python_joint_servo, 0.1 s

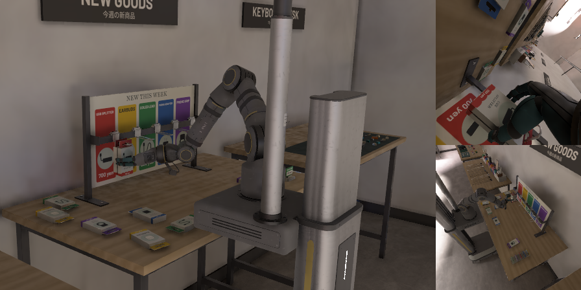R joints 38 47 29 113 118 53 104, 596 33 153, 99 -1 -16, 1 100 -1, 65, tips 12 0 105, 18 77 105, 3 77 105. Torso joints 574. Base. Camera -682 1275 622, 57 -79 -22, -81 -59 3
arm.servo_j([0.669, 0.825, 0.509, 1.981, 2.054, 0.920, 1.818])
arm.gripper.move(0.065)
arm.move_thumb(0.012, 0.000, 0.105)
arm.move_index(0.018, 0.077, 0.105)
arm.move_middle(0.003, 0.077, 0.105)
torso.move(0.574)
base.move(0.000, 0.000, 0.000)

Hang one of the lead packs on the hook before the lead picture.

arm.gripper.move(0.067)
arm.move_index(0.018, 0.079, 0.105)
arm.move_middle(0.003, 0.080, 0.105)
